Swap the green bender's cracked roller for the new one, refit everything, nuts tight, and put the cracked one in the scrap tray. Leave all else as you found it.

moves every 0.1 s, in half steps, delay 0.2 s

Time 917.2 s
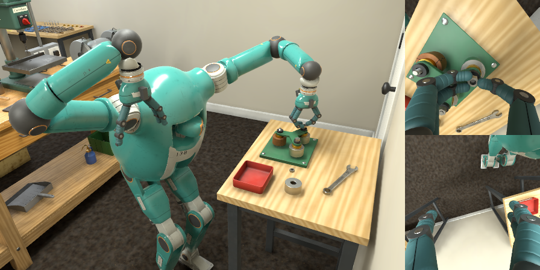C530 R450607446500600500568500573126t500425646i512574647m488574647e388585429 L592662538500600500597500526009t500517629i512492631m488489632e576601611

L504500497500434498500
hold
hold
L504500499500500500500
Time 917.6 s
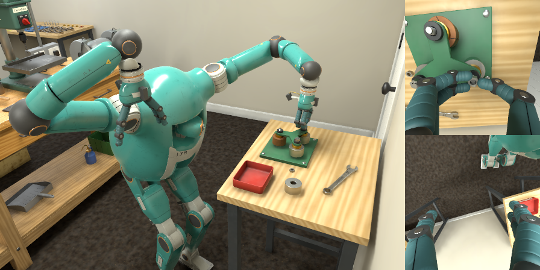C530 R451607446500600500568500573126t500425646i512574647m488574647e388585429 L592662537500600500558500582009t500517629i512492630m488489632e576600611

hold
L504498499t500495498m500509494
L504486499
L506474497
L504476487500500500500
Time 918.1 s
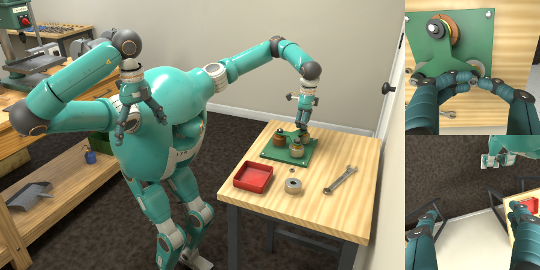C530 R451607446500600500568500573126t500425646i512574647m488574647e388585429 L592662537500600500556500583009t500517629i512492630m488489632e576600611

L501486471500498500500t500496498i500503498m500507497
L504498446500494500500
L508508423500492500500m500506497e526504426
L508524407500490500500e527506409
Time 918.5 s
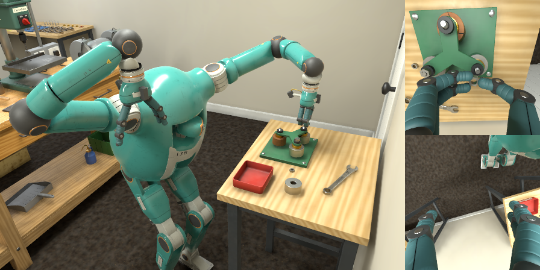C530 R451607446500600500568500573126t500425646i512574647m488574647e388585429 L593658533500600500555500584009t500518630i512493630m488490631e577600608

L507536399500488498500
L505552401500488498500
L505564409500488500500t500495497m500507496
L506564424500490500500t500494497
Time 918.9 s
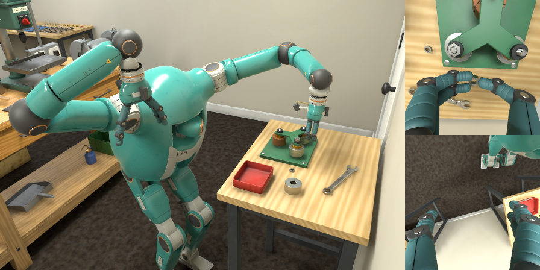C530 R451607446500600500568500573126t500425646i512574647m488574647e388585429 L594664513500600500548500588009t500518630i512493630m488490631e583601590

L506558438500492498500i500504498
L503548463
L501540485i500503498
L502522498t500495497i500502498m500506496
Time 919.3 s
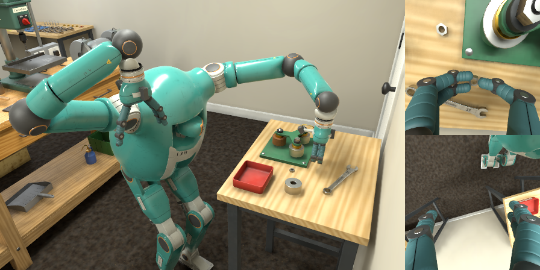C530 R451607446499600500568500573126t500425646i512574647m488574647e388585429 L595677497500600501542500591009t500518630i512493630m488490631e585609572

Lm500506497
L500500500
Li500502499
L500502500
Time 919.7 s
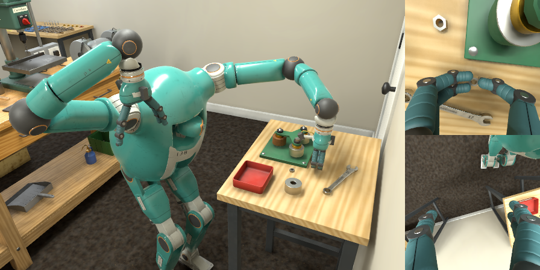C530 R451607446500600500568500573126t500425646i512574647m488574647e388585429 L595681496500600500542500591009t500518630i512493630m488490631e585611570

L500508498
L499516496
L499518496
L500514498
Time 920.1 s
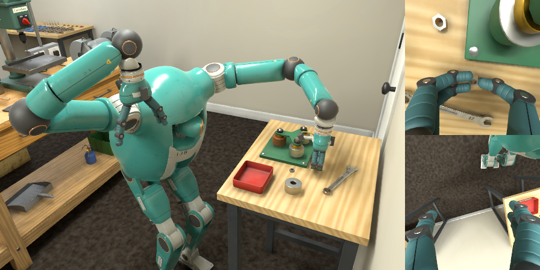C530 R451607446500600500568500573126t500425646i512574647m488574647e388585429 L595682496500600500542500591009t500517630i512492630m488490631e585612570

hold
Lm500507496
Lt500494497i500503498
Li500504498m500508495
Lt500495498i500503499m500506497
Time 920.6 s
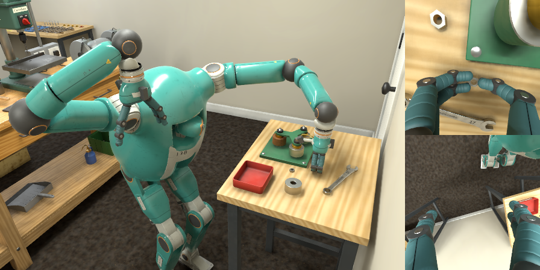C530 R451607446500600500568500573126t500425646i512574647m488574647e388585429 L595684495500600500542500591009t500517629i512492630m488490631e585613569

Lt500498499i500501500m500502499
Lt500501500i500499500m500499500
Lt500503500i500497500m500498500
Lt500504500i500496500m500496500
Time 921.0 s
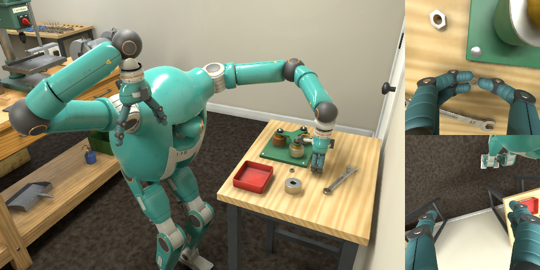C530 R451607446500600500568500573126t500425646i512574647m488574647e388585429 L595684495500600500542500591009t500517629i512493630m488490631e585613569

Lt500505500i500495500m500495500
Lt500505500i500490500m500489500
Lt500501500m500489500
Lt500499500m500490499
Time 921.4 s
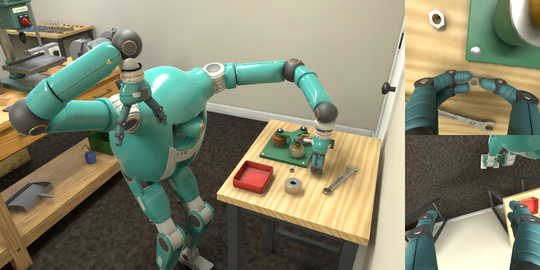C530 R451607446500600500568500573126t500425646i512574647m488574647e388585429 L595684495500600500542500591016t500521629i512489630m488487631e585613569

Lm500494500
Lt500498500m500498500
L500490500m500503500
L500480500
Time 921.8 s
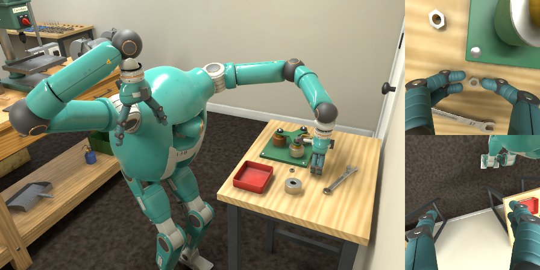C530 R451607446500600500568500573126t500425646i512574647m488574647e388585429 L595685495500600500542500591027t500522629i512481630m488476630e585613569

L500474500m500503500
L500476500
L500484500
hold
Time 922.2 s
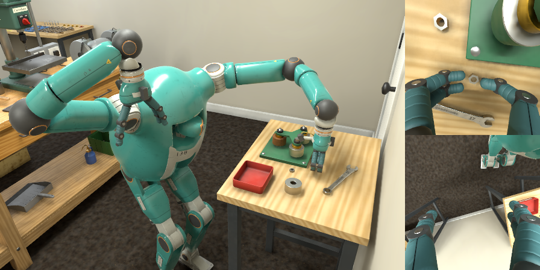C530 R451607446500600500568500573126t500425646i512574647m488574647e388585429 L595681495500600500542500591024t500521629i512481630m488479630e585612569

hold
hold
L500486500500502500500
L498472500500508500500
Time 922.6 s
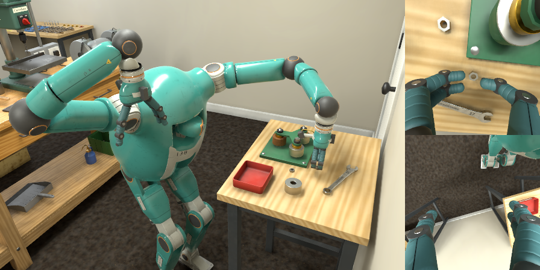C530 R451607446500600500568500573126t500425646i512574647m488574647e388585429 L595679496500600500542500591024t500521629i512481630m488479630e585611569

L496466503500526500500
L495470505500546500500
L493470507500568502500
L492470510500586502500e498484513
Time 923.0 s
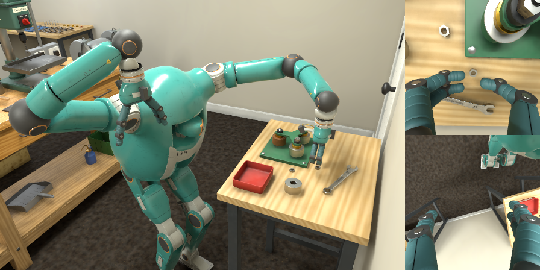C530 R451607446500600500568500573126t500425646i512574647m488574647e388585429 L595673496500600500554500584024t500521629i512481630m488479630e585609570

L492468512500594502500e498482511
L492468510498596502500
L492466510498596502500
L490470512500596500500
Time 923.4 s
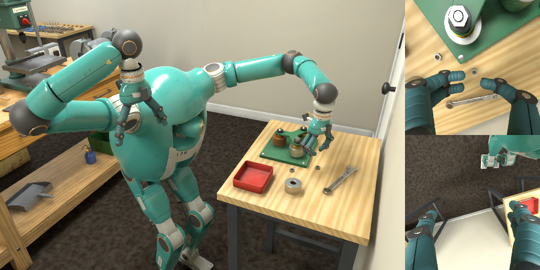C530 R451607446500600500568500573126t500425646i512574647m488574647e388585429 L593667498500600500594500535024t500521629i512481630m488479630e585606572

L490472510500596500500
L490476512500598502500
L492484512500598502500
L492490512498600502500e500496510
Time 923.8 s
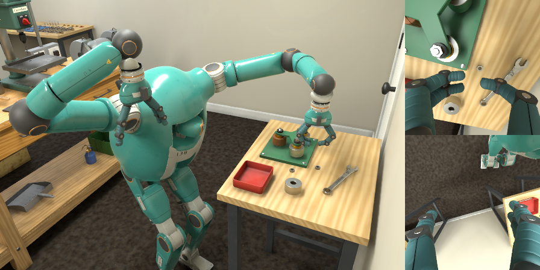C530 R451607446500600500568500573126t500425646i512574647m488574647e388585429 L591660500500600500594500465024t500521629i512481630m488479630e585605575

L490494512498600502500e500498510
L490494510500600500500e500500510
L492496512500600500500e500500510
L492496512500600502500e500502510
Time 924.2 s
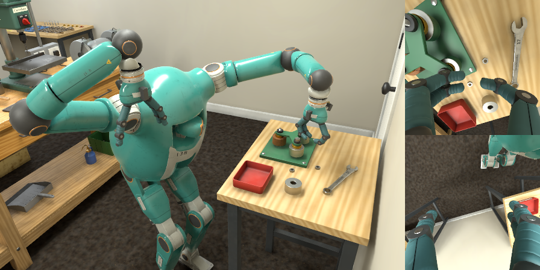C530 R451607446499600500568500573126t500425646i512574647m488574647e388585429 L589658503500600500545500411024t500521629i512481630m488479630e585604578

L490498512500600502500e500504512
L490498510498602502500e500502512
L492498510498602502500
L492500512500600502500
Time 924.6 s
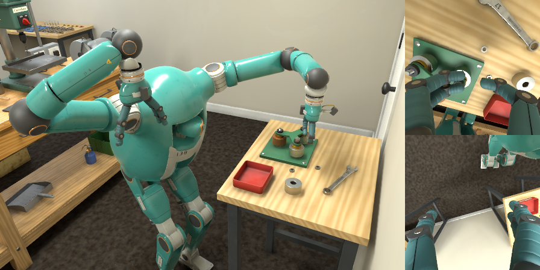C530 R451607446500600500568500573126t500425646i512574647m488574647e388585429 L587657506500600500471500404024t500521629i512481630m488479630e585605580

L490500512500600500500
L490500512498600502500
L490498512498600502500e499498515
L492500512500600502500
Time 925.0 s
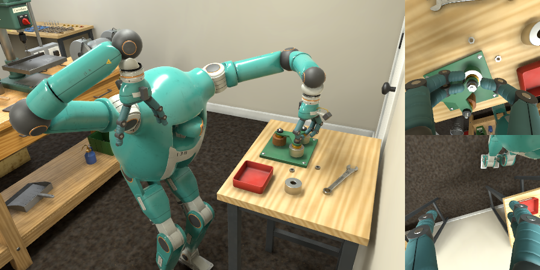C530 R451607446500600500568500573126t500425646i512574647m488574647e388585429 L585657508500600500413500450024t500521629i512481630m488479630e585606582

L492500512500602500500
L490500512500602502500
L490498510498600502500
L490500510498600502500
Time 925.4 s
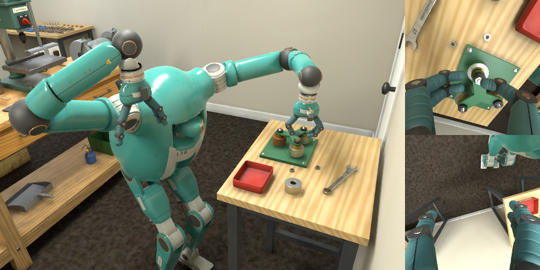C530 R451607446500600500568500573126t500425646i512574647m488574647e388585429 L583657511501600500403500523024t500521629i512481630m488479630e585606585

L492498512500600502500e500498508
L492498512500598502500e498496509
L492498510498586502500e498500513
L493500507498570500500e499502506
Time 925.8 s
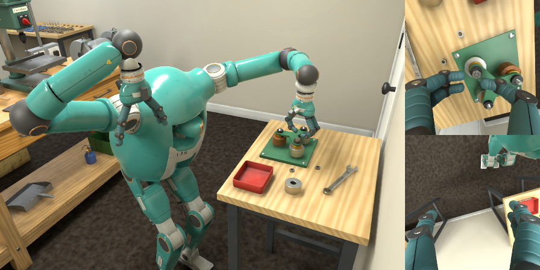C530 R451607446499600500568500573126t500425646i512574647m488574647e388585429 L581657513500600500445500583024t500521629i512481630m488479630e585607587

L497510505500546500500e500506502
L498514502500524500500e500506502
L498508500500510500500
hold
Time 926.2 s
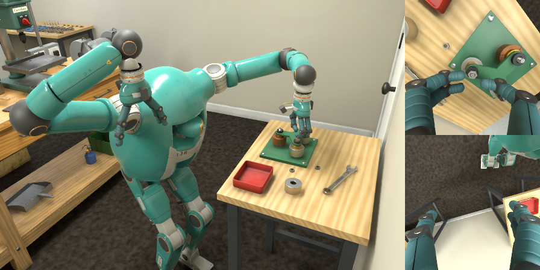C530 R451607446500600500568500573126t500425646i512574647m488574647e388585429 L580658515500600500486500599024t500521629i512481630m488479630e584608589

L500502500
hold
L500502500
L500514500
L502526502
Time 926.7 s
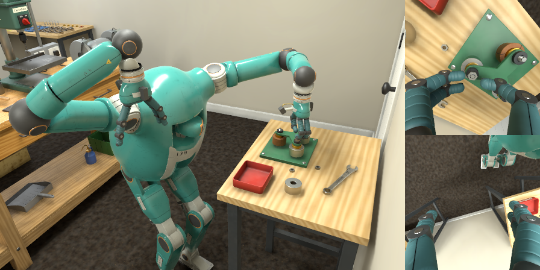C530 R451607446500600500568500573126t500425646i512574647m488574647e388585429 L579658515500600500489500599024t500521629i512481630m488479630e584608589

L502526502
L500518500
hold
L500502500
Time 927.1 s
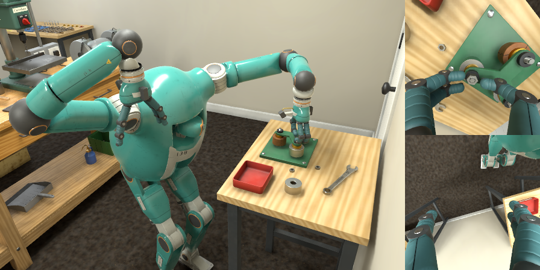C530 R451607446500600500568500573126t500425646i512574647m488574647e388585429 L580663515500600500489500599024t500521629i512481630m488479630e585610590

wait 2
L500500500t500496500i500504500m500504500
hold
Lt500496500i500504500m500504500
Lt500497500i500504500m500504500
Lt500502500i500504500m500504500
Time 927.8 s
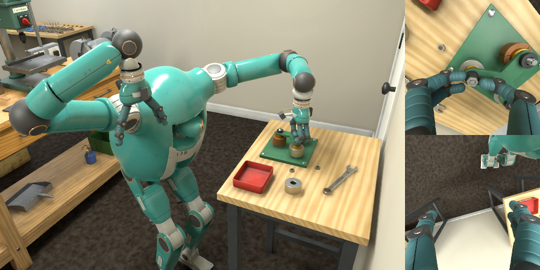C530 R451607446500600500568500573126t500425646i512574647m488574647e388585429 L580664515500600500489500599019t500518629i512483630m488482630e585610590

Li500504500m500504500
Li500504500m500504500
Li500504500m500504500
Li500504500m500504500
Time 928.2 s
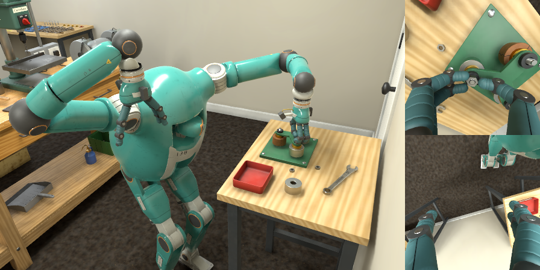C530 R451607446500600500568500573126t500425646i512574647m488574647e388585429 L580664515500600500489500599015t500519629i512488630m488487630e585610590

Lt500498500i500499500m500499500
Lt500496499i500501499m500501499
Lt500493497i500503498m500503498
Lt500491496i500506497m500506497
Lt500492496i500507496m500507496
L500500500500474500500t500492496i500508496m500508496
L500500498500426500500
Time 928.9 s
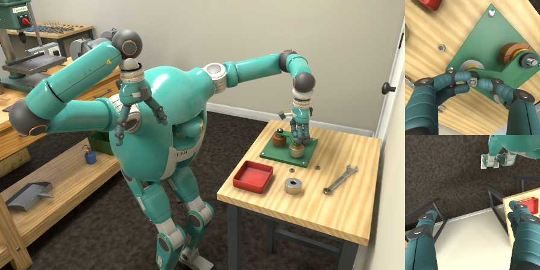C530 R451607446500600500568500573126t500425646i512574647m488574647e388585429 L580664515500600500489500599010t500516629i512489630m488488630e585610589

L502500498502394498500
L502500498502384498500e500492498
L500500498500382498500
L500500498500380498500
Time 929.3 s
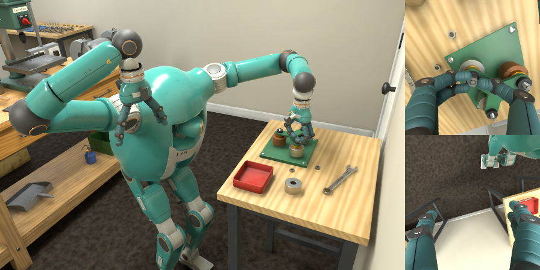C530 R451607446500600500568500573126t500425646i512574647m488574647e388585429 L580664515500600500437500577010t500516629i512490630m488489630e585610589

L500500498500380498500
L500500498502380498500e499490496
L500500498502382498500
L500500498500382498500
